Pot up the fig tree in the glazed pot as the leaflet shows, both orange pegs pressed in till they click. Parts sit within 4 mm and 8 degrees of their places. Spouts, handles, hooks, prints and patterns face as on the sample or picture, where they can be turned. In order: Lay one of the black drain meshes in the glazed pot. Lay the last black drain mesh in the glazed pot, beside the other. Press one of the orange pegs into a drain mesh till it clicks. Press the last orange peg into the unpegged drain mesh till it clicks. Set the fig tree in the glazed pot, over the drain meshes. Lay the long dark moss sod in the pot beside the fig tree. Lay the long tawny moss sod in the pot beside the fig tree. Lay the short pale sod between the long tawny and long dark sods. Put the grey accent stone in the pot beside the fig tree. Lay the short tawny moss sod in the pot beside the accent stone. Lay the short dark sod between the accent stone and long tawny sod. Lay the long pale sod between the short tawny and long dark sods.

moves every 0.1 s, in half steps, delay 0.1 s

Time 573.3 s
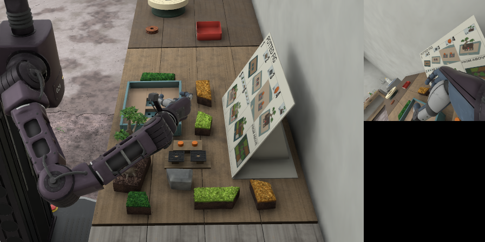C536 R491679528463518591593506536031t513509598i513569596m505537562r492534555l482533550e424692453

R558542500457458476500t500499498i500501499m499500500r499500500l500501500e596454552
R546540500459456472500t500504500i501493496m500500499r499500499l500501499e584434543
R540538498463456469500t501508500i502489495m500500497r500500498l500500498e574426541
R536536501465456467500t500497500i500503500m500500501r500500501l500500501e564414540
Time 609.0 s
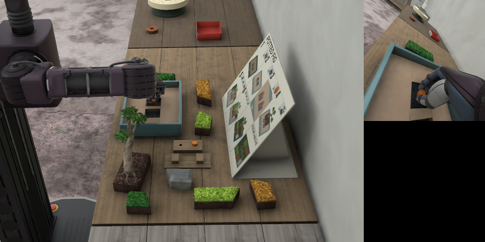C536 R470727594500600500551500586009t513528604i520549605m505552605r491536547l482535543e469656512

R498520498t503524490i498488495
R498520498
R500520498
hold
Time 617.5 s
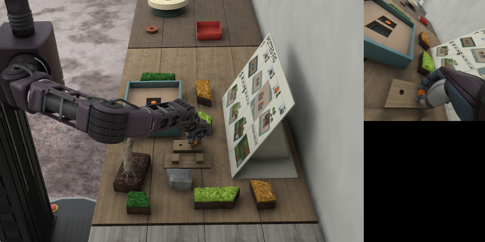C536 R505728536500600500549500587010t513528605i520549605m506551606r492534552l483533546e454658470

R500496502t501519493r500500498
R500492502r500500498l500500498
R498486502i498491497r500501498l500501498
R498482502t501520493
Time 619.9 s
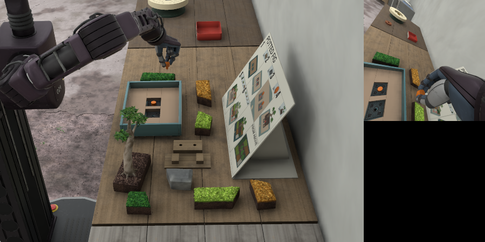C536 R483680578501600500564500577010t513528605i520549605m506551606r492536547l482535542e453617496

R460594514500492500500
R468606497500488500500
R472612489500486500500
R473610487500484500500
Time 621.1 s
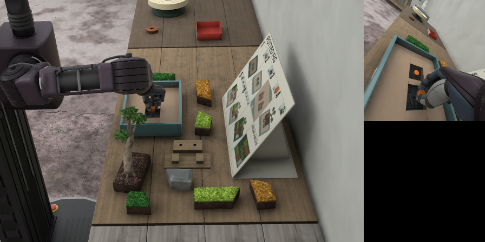C536 R470723577500600500551500586009t514528605i520549605m504551606r492536547l482535542e466645499

hold
R498502500t500517494i498491497m501489495
R496506500
R496510500m500489495
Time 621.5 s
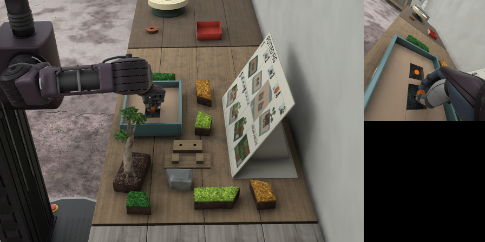C536 R470723577500600500551500586009t514528605i520549605m505551606r492536547l482535542e466645499

R496512500t499519493
R498514500
R498516502t500520492i498491496
R500514502
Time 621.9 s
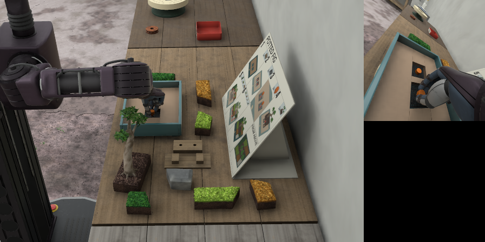C536 R470725577500600500551500586010t513528605i520549605m505551606r492536547l482535542e466647499

R498516502t501522492i498490496m500488494
R498516500t501524490i498489495m500486493
R498518500t501526489i498488495
R498518500
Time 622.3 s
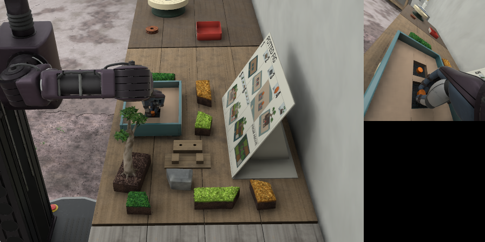C536 R470727577500600501551499586009t513528605i519549605m506551605r492536547l482535542e466650499

R498518500t502526489
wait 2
R498510500
R498506500t503525489i499490496m498486494
R498502500
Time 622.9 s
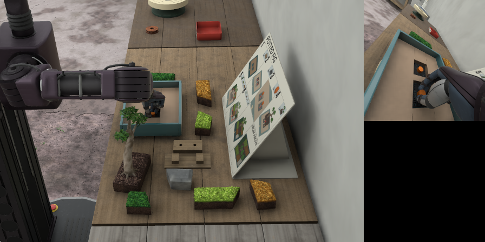C536 R470728577500600500551499586009t512528605i519548605m507551606r492536547l482535542e467651499

R498498500t503524490m498487494
Rt502522492i498491497
Rt502522491m498487494
hold
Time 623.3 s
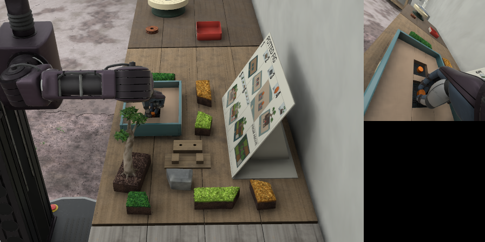C536 R470728577500600500551500586009t513528605i520548605m506551606r492536547l482535542e466650499

hold
R498494502t501511496i499495498m500493497
R498486502t501500500i500501500m501500500
R498474502t500498500i500502500m501502500
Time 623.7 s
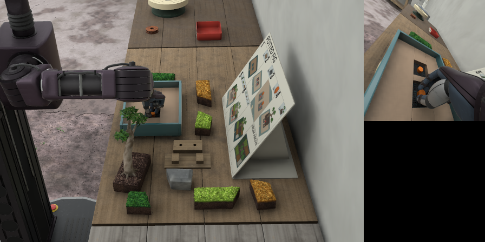C536 R470728577500600500551500586010t512528605i520549605m505552606r492536547l482535542e466650499

R498462502t500496500i500504500m500504500e494458504
R498462500t500495500i500505500r500499501l500499501
R498464502t500497500m500502499r500497503l500499503
R498472502m500500499r500499505l501498504
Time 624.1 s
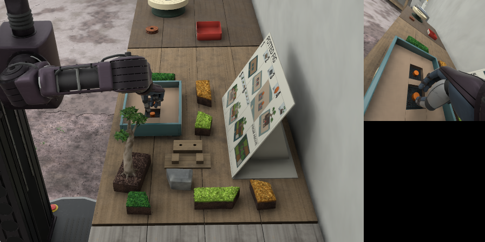C536 R470721577500600500551500586018t512523605i520553605m505556606r492535547l482535543e465644499

R500480502r500499504l501499505
Rt500501500l500499502
Rr500501503l500500501
R498500502r500501503l500500501
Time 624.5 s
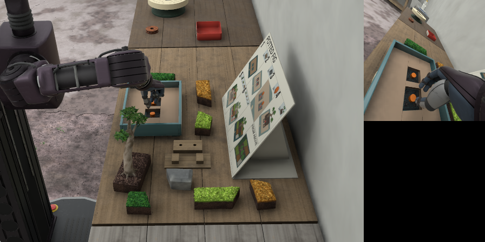C536 R470718577500600500551500586019t512523605i520554605m505555605r492534552l482533547e464640499

Rl500500502
hold
R502498498498498500500t500488500i500512500m500511500r500499501
R510496494498498502500t500486500i500514500m500513500l500500501
R522492487496496504500
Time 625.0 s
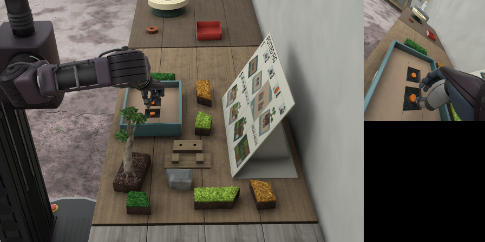C536 R470717577500600500550500586022t512522605i520557605m505557605r492534555l482533549e464639499

R535488479494496504500m500505500
R545484474492494506500e484456501
R549482472492494506500e486466499
R543484476494496506500e490480494
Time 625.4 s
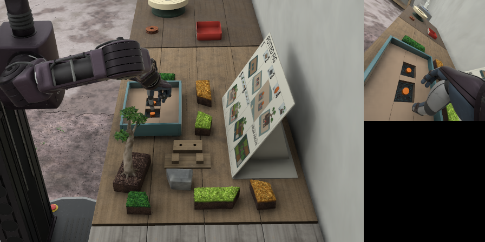C536 R476715573497600496547505588045t512510605i520568605m505568605r492534555l482533550e462632499

R531488483496496504500e496496490
R518492491
R506496496
hold
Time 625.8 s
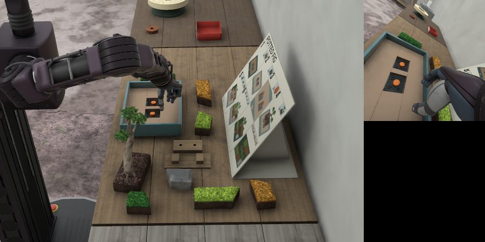C536 R483713568493600493545509589045t512510605i520568605m505568605r492534555l482533550e461630497

hold
hold
hold
R498492502e500494500
R498480502e500480500
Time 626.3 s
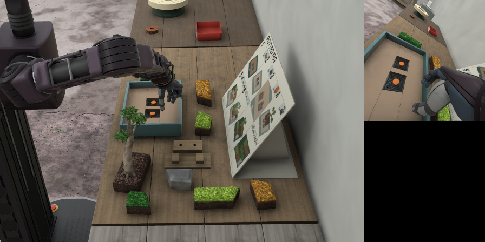C536 R483713568493600493545509589045t512510605i520568605m505568605r492534555l482533550e461630497

R498466502e500466500
R498454502e500458500
R498446502e498452498
R498446502e498452498
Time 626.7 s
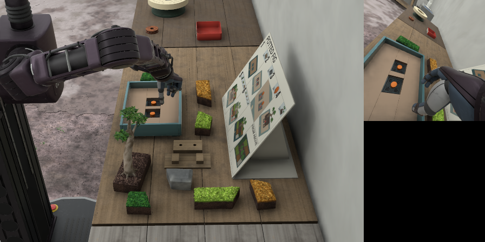C536 R483705568494600493545509589045t512510605i520568605m505568605r492534555l482533550e461624497

R498452502e500456500
R498456502e500456500
R498460502e502458500
R498456502e500456500
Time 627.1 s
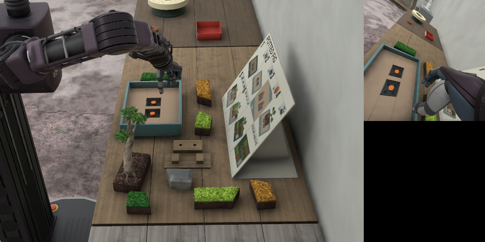C536 R483695568494600493545509589045t512510605i520568605m505568605r492534555l482533550e460615496

R498454502e500456500
R500456502e500456500
R498458502e500458500
R498458502e500458500
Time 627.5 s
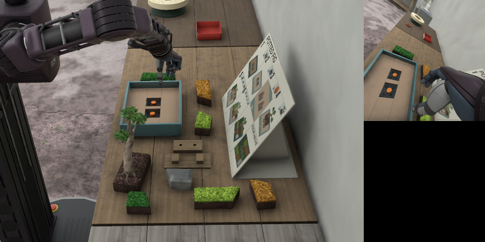C536 R483687568494600493545509589045t512510605i520568605m505568605r492534555l482533550e460606496

R498456502e500458500
R498460502e502458500
R498468502e504462504
R498482502e504478506
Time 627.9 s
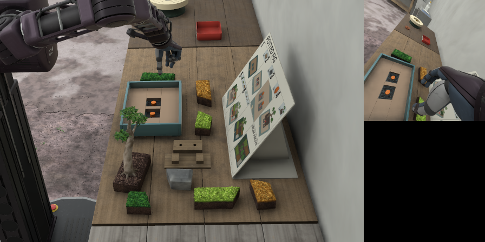C536 R483678568494600493545509589045t512510605i520568605m505568605r492534555l482533550e460598496

Re502492502
hold
hold
B500499501
B497490504
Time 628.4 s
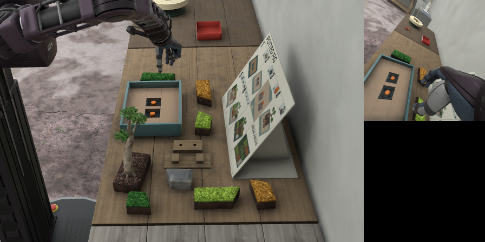C536 R483677568493600493545509589045t512510605i520568605m505568605r492534555l482533550e461595497

B493475510
B489462516
B487455518
B487456517
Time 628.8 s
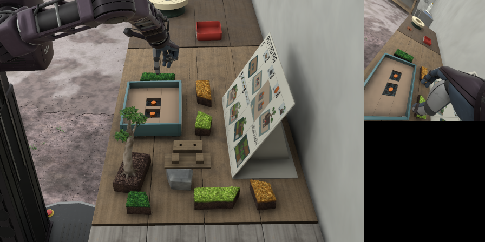C536 R481677563494600492542509590045t512510605i520568605m505568605r492534555l482533550e460594490

B490465514
B494480509
hold
R500502512
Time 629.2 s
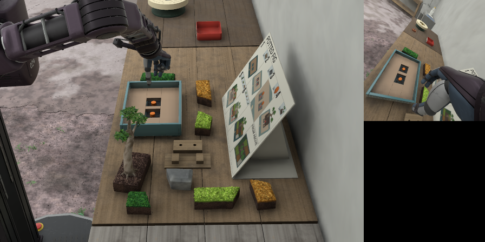C536 R476677550494600493538508592046t512510605i520568605m505568605r492534555l482533550e458595478

hold
hold
hold
hold
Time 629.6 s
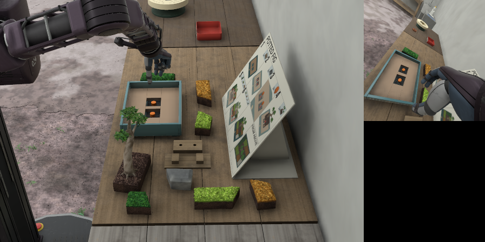C536 R476677552494600492538509592046t512510605i520568605m505568605r492534555l482533550e459595479

hold
hold
R500504494500500504500
R503510482500502510500e505528470
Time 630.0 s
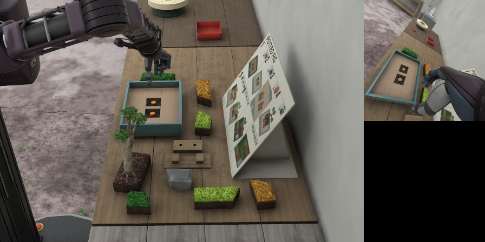C536 R476677551494600493538509592046t512510605i520568605m505568605r492534555l482533550e458595478

R509518462501504518500e506552448
R512526446499506526500e504566436
R515536427499510534500e497574430
R517544415499510538500e491580430
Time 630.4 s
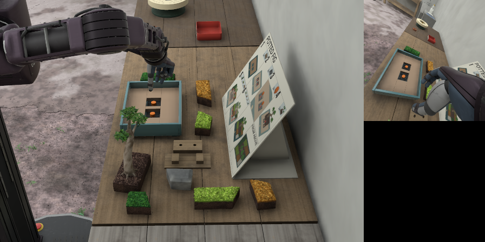C536 R477681544482598493539513591046t512510605i520568605m505568605r492534555l482533550e459603469

R515548411502510540500e485580435
R507550412502506540500e484572449
R493552414502502540500
R479554419503496538500
